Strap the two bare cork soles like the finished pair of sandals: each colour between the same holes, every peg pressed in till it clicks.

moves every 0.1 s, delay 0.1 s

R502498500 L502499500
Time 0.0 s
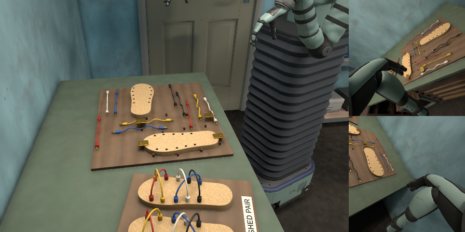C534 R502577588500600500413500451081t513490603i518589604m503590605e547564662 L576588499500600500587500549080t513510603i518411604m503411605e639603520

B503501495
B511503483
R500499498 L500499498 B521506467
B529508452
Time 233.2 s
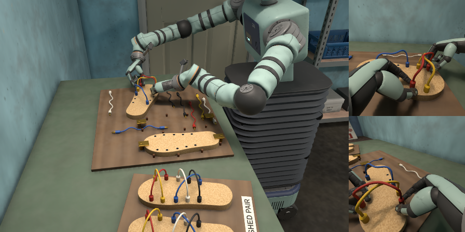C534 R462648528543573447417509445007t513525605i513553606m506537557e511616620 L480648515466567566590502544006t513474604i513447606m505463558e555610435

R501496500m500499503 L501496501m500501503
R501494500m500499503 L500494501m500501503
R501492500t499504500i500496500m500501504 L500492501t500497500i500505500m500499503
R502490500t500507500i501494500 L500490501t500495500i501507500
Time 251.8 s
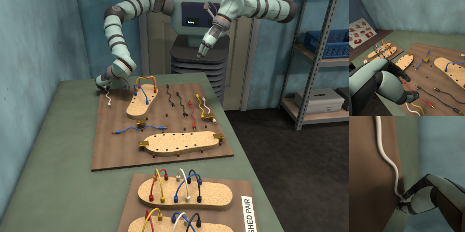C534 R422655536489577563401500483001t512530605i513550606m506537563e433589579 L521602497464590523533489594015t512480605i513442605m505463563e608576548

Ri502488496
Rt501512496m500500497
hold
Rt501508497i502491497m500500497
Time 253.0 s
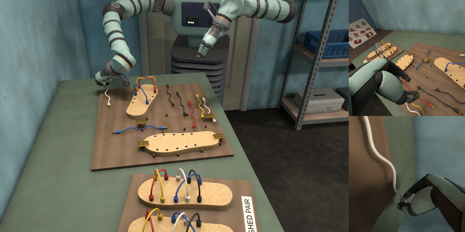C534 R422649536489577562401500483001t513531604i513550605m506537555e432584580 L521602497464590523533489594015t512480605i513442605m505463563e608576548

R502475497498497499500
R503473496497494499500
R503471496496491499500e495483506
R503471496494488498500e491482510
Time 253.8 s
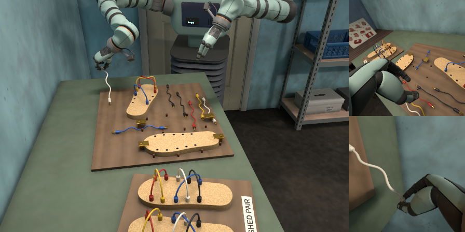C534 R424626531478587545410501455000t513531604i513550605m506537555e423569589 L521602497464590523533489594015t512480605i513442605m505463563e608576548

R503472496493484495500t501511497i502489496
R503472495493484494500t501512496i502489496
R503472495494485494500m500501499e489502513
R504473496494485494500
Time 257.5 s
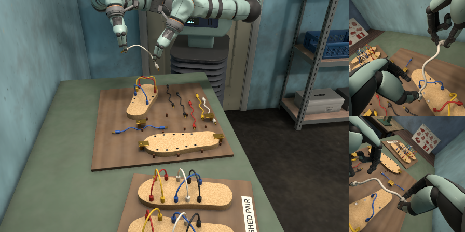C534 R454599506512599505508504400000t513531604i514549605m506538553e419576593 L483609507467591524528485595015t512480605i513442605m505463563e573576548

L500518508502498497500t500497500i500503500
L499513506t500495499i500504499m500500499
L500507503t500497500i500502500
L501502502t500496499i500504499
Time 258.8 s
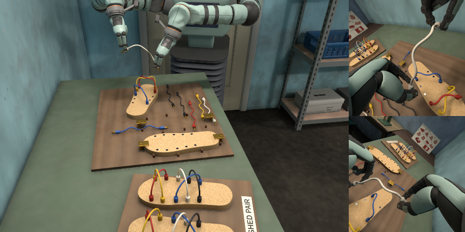C534 R454599507512599505508504400000t513531604i514549605m506538553e418576593 L482616509470592525526483595006t513474604i513448605m506463563e572578548

Lt500496500i500504500
Li501505500
Lt500498499i500503499
Lt501493498i501507497m500500498
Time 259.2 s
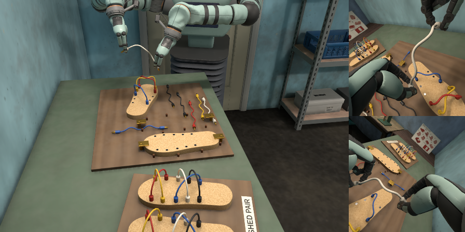C534 R454599507512599505508504400000t513531604i514549605m506538553e418576593 L482616509470592525526483595002t513472605i513451606m506463563e572578548

Lt501488496i502512495m500500497
Lt501487495
Li502512496m500500497
Lm500500497
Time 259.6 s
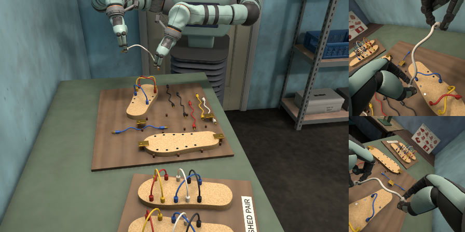C534 R454599507512599505508504400000t513531604i514549605m506538553e418576593 L482616509470592525526483595000t513470604i513452605m506463560e572578548

hold
R501499501 L502499501t502488496m500500497
R501501501500500499500
R500507501500500495500 L500500501499499499500
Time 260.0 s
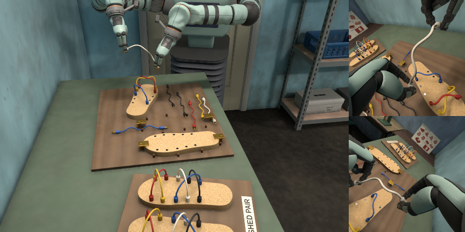C534 R454600507512599505508504400000t513531604i514549605m506538553e418576593 L482616509470592525526483595000t513470604i513452605m506463557e572578548

R498515501500501492500 L499502501i502512495m500500498
R496524501501501490500 L498504501499499498500
R496529501501501487500 L498506501499499498500
R495531502501501485500 L498506501499498498500m500499498
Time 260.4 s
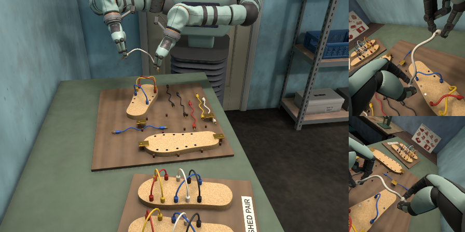C534 R453608507525597506507504400000t513531604i514549605m506538553e415584596 L481618509472593523524483596000t513471604i513452605m506463555e570579548

R495532502502501485500 L498506501499498497500e490499503
R495532501502502486500 L498506502498498497500
R496532501501502486500 L498506502498498498500
R497528502501501487500 L498505501499499498500
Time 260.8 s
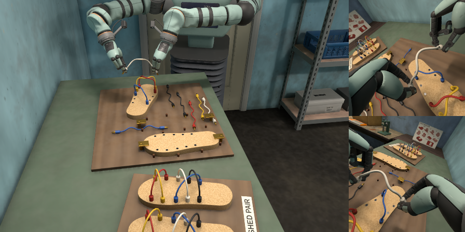C534 R451623507547588508506506400000t513531604i514549605m506538553e413595599 L480622509475594521520484597001t513471604i513452605m506462553e566578549

R497524502501501489500 L498504501500499498500
R499516501500501493500 L499502501
R500507501500501497500 L501500501499499499500
R501502501
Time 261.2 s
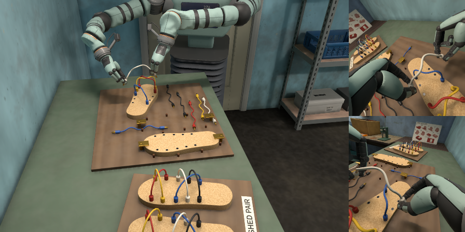C534 R450633507559580508506506400000t513531604i514549605m506538553e414602600 L478624509477595520518484597001t513471604i513452605m506462553e564579550

hold
R501498502500500500500
hold
R501498501
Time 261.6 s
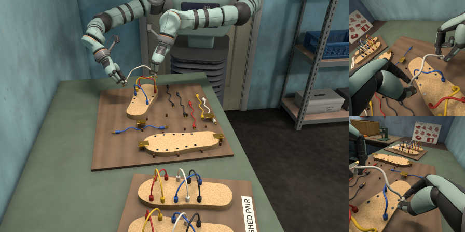C534 R450633507559580508505506400000t513531604i514549605m506538553e414602600 L479624509477595519518485597001t513471604i513452605m506462553e564579550

hold
L502498502
L503498502
hold
hold
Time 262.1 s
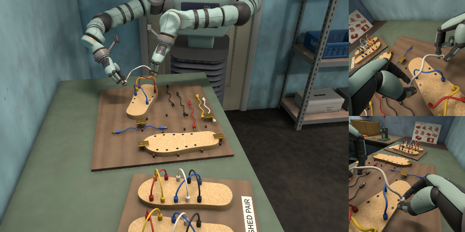C534 R450633507559580508505506400000t513531604i514549605m506538553e414602600 L479624509477595519518485597001t513471604i513452605m506462553e564579550

hold
Rt501506498i501493498
Rt499500500i500499500
Rt500499500i500501500
Rt500499500i500502500
Rt500498500i500502500
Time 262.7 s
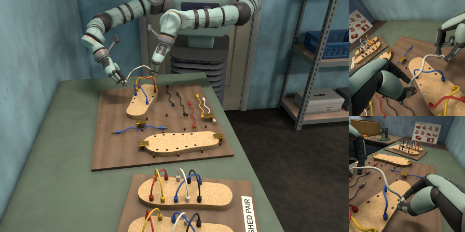C534 R450633507559580508505506400003t513529605i513551605m506538553e414602600 L479624509477595519518485597001t513471604i513452605m506462553e564579550

Rt500498500i500503500
Rt500492500i499507500m500498503
Ri499505500m500500505
Rm500500505
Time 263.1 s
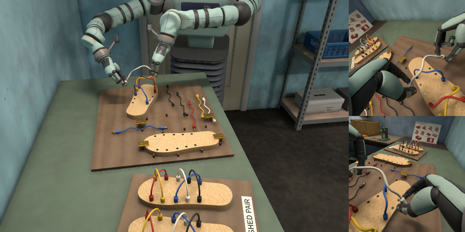C534 R450633507559580508505506400009t513525605i513556605m506537554e414602600 L479624509477595519518485597001t513471604i513452605m506462553e564579550

Ri500501500m499500505
Rm499499504
Rm500499503
Rm500500502
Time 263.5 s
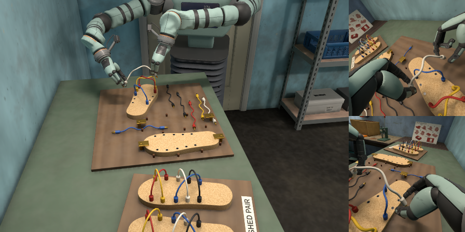C534 R450633507559580508505506400014t513521604i513558605m505537560e414602600 L479624509477595519518485597001t513471604i513452605m506462553e564579550

R502498501500500501500m500500502
R502497501499499504500
R502496501498498508500
R503496501497498512500
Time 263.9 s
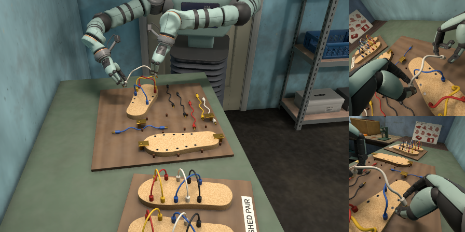C534 R450633507556583508506505400014t513521604i513558605m505536562e414601600 L479624509477595519518485597001t513471604i513452605m506462553e564579550

R503495501496498516500
R503495501496498517500
R503495501496498517500
R503496501496499515500
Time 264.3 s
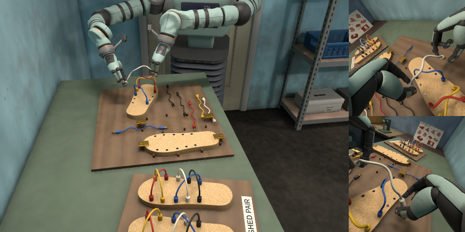C534 R450633507535594504509501400014t513521604i513558605m505536562e413596599 L479624509477595519518485597001t513471604i513452605m506462553e564579550

R503497501497499511500
R502497501498499507500
hold
hold
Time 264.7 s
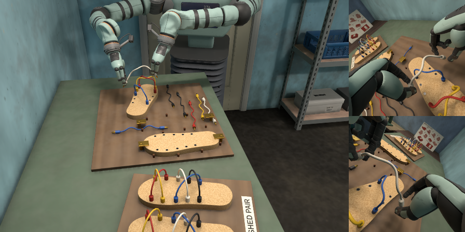C534 R450632507521598501510499400014t513521604i513558605m505536562e413595599 L479624509477595519518485597001t513471604i513452605m506462553e564579550

R502499501
hold
R502500501
R502500501
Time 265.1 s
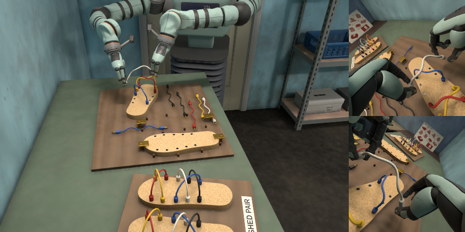C534 R450633507521598501510499400014t513521604i513558605m505536562e413595599 L479624509477595519518485597001t513471604i513452605m506462553e564579550

hold
R502498501t500503500i500497500
Rt500505500i500495500
Rt500505500i500495500
Rt500504500i500494500
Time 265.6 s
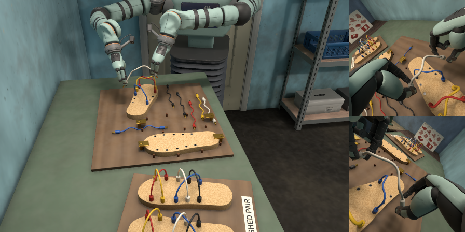C534 R451633506521598501510499400009t513524604i513555606m505536562e413595599 L479624509477595519518485597001t513471604i513452605m506462553e564579550

Rt500504500i500494500
Rt500504500i501494500
Rt500504500i501494500
Rt500502499i500497499
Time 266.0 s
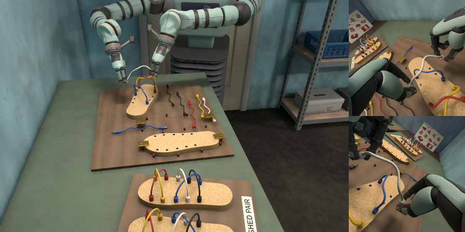C534 R451633506521598501510499400003t513528605i513549606m505536562e413595599 L479624509477595519518485597001t513471604i513452605m506462553e564579550

Rt500507498i501492497m500500499
Rt501512496i502488495m500500497
Rt501514495i502487495
Rt501515495i502487495m500500497
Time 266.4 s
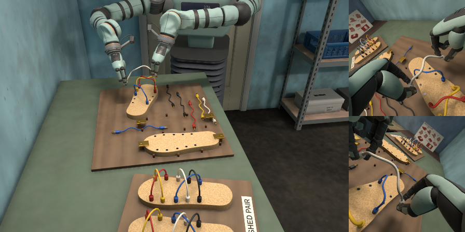C534 R451633506521598501510499400001t513528604i513547605m505537561e413595599 L479624509477595519518485597001t513471604i513452605m506462553e564579550

Rm500500497
hold
Rm500500497
hold
hold
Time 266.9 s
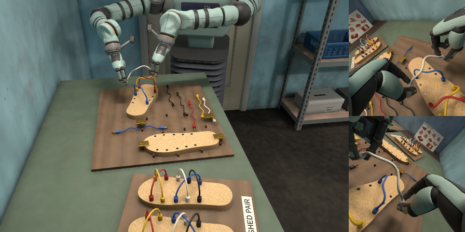C534 R451633506521598501510499400001t512529604i513547605m505537555e413595599 L479624509477595519518485597001t513471604i513452605m506462553e564579550

Rt502514495m500500498
hold
hold
Rm500501498
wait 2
R502499500501500498500 L501501501500501503500
R503500500501499495500 L501504501499501507500
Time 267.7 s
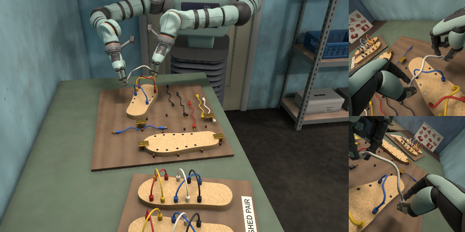C534 R451633506521598501510499400001t513529604i513548605m505538553e414595598 L479625509477595519518485597001t513471604i513452605m506462553e565579549

R504503499501498490500 L502508501498501511500
R505504499502498486500 L502511501498502514500
R506505499503497485500 L502513501499502516500
R506506498503497484500 L502515501499503518500
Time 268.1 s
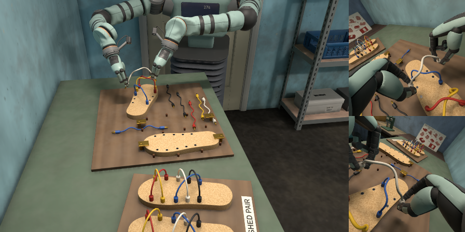C534 R453635506537593505513500401001t513529604i513548605m505538553e415600598 L478629509460590518523491597001t513471604i513452605m506462553e574587547

R506507499503498484500 L502515501499503518500
R506506499503498484500 L501514501499503518500
R506507499504498484500 L501515501499504517500
R507508499504498486500 L501515501499504516500
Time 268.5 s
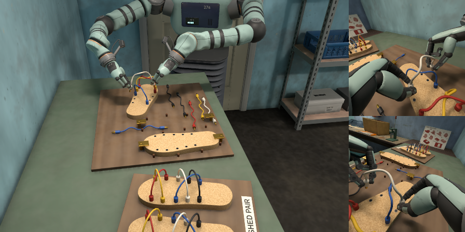C534 R456638505559580511517502401001t513529604i513548605m505538553e419607595 L478636509439577519529499596001t513471604i513452605m506462553e583600547

R505509499502498489500 L501514500500503512500
R504508500501499493500 L502512501500502508500
R503506501 L502508502
R501503501 L501504502
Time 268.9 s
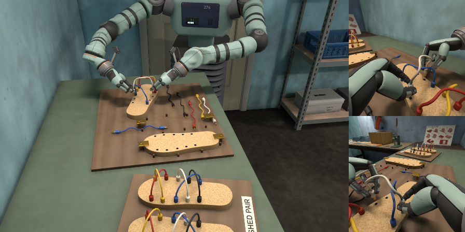C534 R458642504570570516519503402001t513529604i513548605m505538553e422611594 L477642509428566521532505595001t513471604i513452605m506462553e586608548

R501500502500500500500 Lt503488496
Rt503514496
R501498501
hold
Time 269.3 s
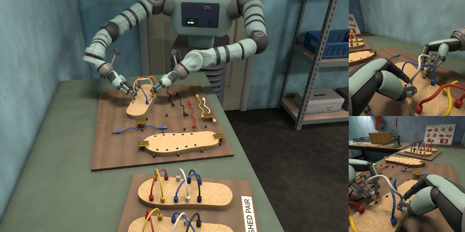C534 R458643504570570516519503402001t513529604i513548605m505538553e422612594 L477643509428566521532505594001t514471604i513452605m506462553e586609549

hold
R502499501 L501499501
R502500501 L501501501
R501502501 L501502502
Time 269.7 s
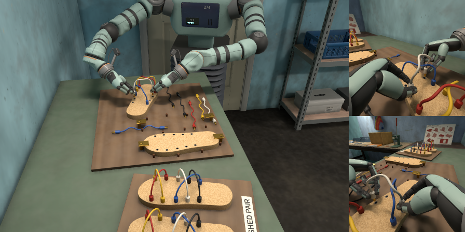C534 R458643504570570516519503402001t514529605i513548605m505538553e422612594 L477643509428566521532505594001t515471604i513452605m506462553e585609549

R501503501 L501503502t500488496i502511496
R501503501499500498500 L501504502
R500503501497500497500 L501503502499500500500
R500502502497500497500 L501501502
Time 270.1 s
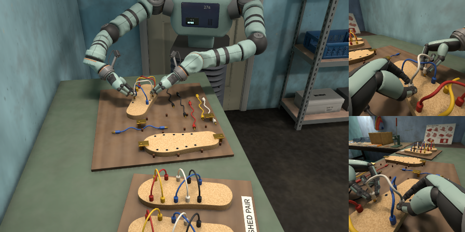C534 R458645504571569515520501402001t514529605i513548605m505538553e423614594 L477645509428566521532505594001t514471604i514452605m506462553e585610549

R501501502498500498500t501513495i502487495e503501498 L501501502499500500500
R501500502499500499500
hold
hold
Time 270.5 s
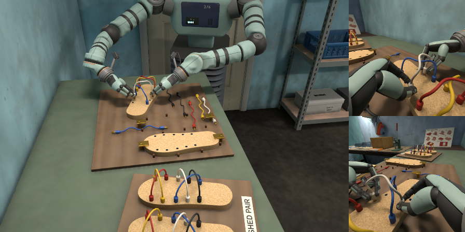C534 R457646504573567513520498402001t514529604i513548605m505538553e423614594 L477646509428567520532506594001t514470604i514452605m506462553e585611549

hold
R501500501 L501500501
R501501501 L501501501
R501502501 L501503501
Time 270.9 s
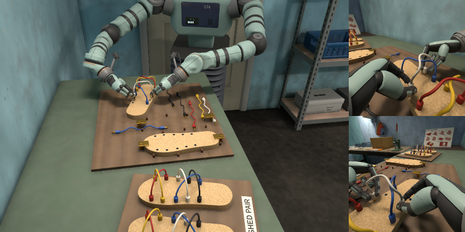C534 R457646504573567513519498402001t514529604i513548605m505538553e423614594 L477646509428566520532506594001t514470604i514452605m506462553e585611550

R501503501 L501503501
L501502501
R501501502 Lt499489496
hold
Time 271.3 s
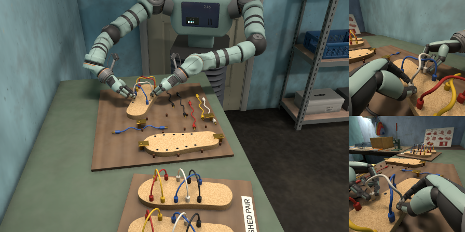C534 R457647504573567513519498402001t515529604i513548605m505538553e423615594 L477647509428566520532506594001t515470604i514452605m506462553e585611550

Rt499512496
hold
hold
Rt499506498i501493498 Lt499495499i501506498
Rt501500500i500499500 Lt500501500i500501500
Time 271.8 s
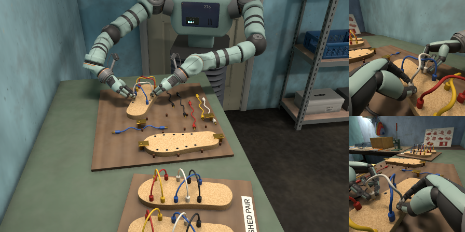C534 R457647504573567513519498402001t514529604i513548606m505538553e423615594 L477647509428566520532506594001t514470604i514452605m506462553e585611550

R502500501t500499500i500501500 Li500499500
Rt500498500i500501500 Lt500501500i500498500
Rt500498500i500502500 Lt500501500
Rt500498500i500503500
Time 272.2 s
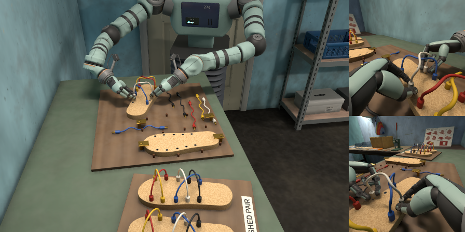C534 R457648504573567513519498402004t515527605i513549606m505538553e423615594 L477648509428567520532506594003t515472604i514450605m506462553e585612550

hold
Rt499500500i499503500m500500502
Rm500499505 Lt500499500
Rt499500500m500499504
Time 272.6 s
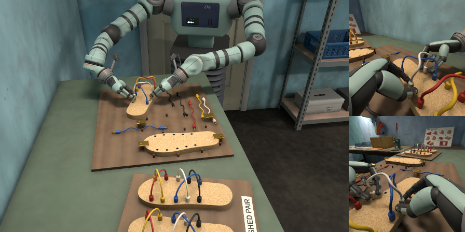C534 R457648504573567513520498402007t514526605i513553606m505537555e423615594 L477648509428567520532506594004t515473604i514449605m506462553e585612550

Rt499500500m500499506
R501497502t499500500i500499499 L502497501
R501495502m500500504 L502496501
R502493501 L501493501
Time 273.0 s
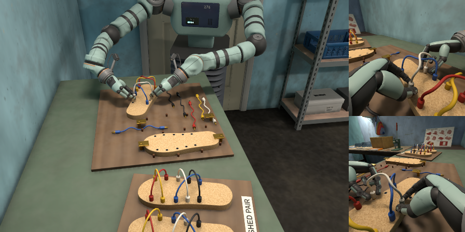C534 R457647504573567513520498402006t513526605i513553605m505536561e423615595 L477647509428567520532506594004t515472604i514449605m506462553e585611550

R502491501t499505500i500496500m500500502 L500491500t498497500i500505500m499501510
R502490501 L501490500
R502491501t500505500i501496500 L501490500t499501500i500506500
R502493501t500505500i501495500 L501493501t500496499i500504498m500500502
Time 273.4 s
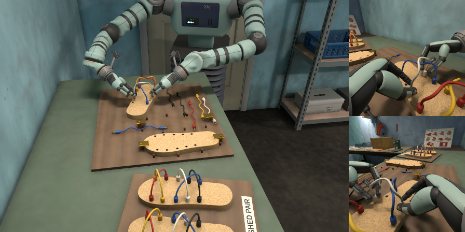C534 R458644504573567513520498402000t513530605i513549605m505536563e422613595 L477644508428567520532506594000t513471604i514453606m505463562e585609549

Rt500505500 Lt501486495i502514494m500500498
Rt500506500i500495500 L501498501t502476490i504522488
Rt500507500i500495500 L502498501t499502501i500502501m500500501
R501500501t500508499i500494499 L502500502t501492497i502509496m501500500
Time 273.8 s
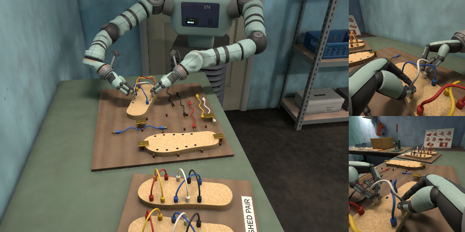C534 R458643504573567513520498402000t512532606i513546606m505536563e422613595 L477643508428567520532506594000t513469604i514456605m505463561e585609549

R500503501t500509498i501493498 L503502501t502480492i504519490m500500498
R500507501t501513497i502490497 L503505501t503473487i505526485
R501509500t502523492i504479491m500500498 L502508500t502476489i504524487m500500497e497501500
R501512499t502524491i504478490m500500497 L501511499m500500497e496502500
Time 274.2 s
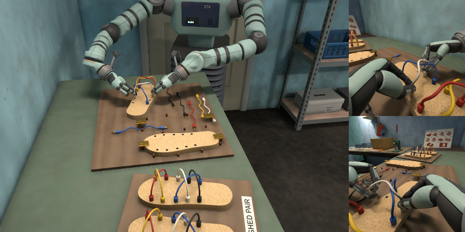C534 R458644504573567513519497402000t514535606i514545606m505536562e423614594 L478644508428566520532506594000t514467603i515458605m505463559e585609549

R501513499t501518494i503483493 L500512498t502477489i505523487
R501514499t500511496i502488496m500500497 L500513497t502476488i505524486m500500497
R501513498i502489496 L501510497
R502511498 Li505524486m500500498
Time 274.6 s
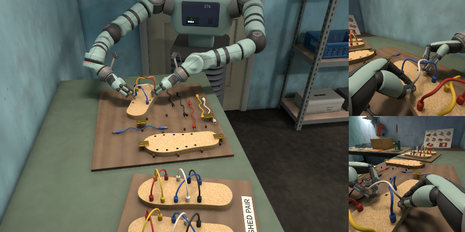C534 R457646505573567512519497402000t515534606i515544606m505537559e424615593 L477646509428566520533507594000t514466603i514458605m505463555e584610549

Lm500500498
L501510498
Lm500499498
R502508498 L501509498
R502506498 L501506498
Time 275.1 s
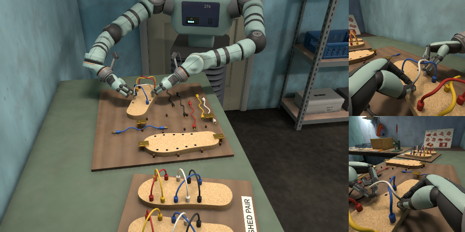C534 R457646504573567513519497402000t514533606i515543605m505537558e425615593 L478646509427566520532507594000t514466603i515458605m505462553e584610549

R502503499t499512496i501492497m500500501 L501503498t501479490i504521488m500500501
R502499499t499504498i500499499m500500502 L501499498t500490496i502509495m500501504
R503496499t498496499i498509501m500500504 L501496498t499503500i499494500m500500506
R504495500t498494499i497512501 L501494499t498507501i498489501m500501508
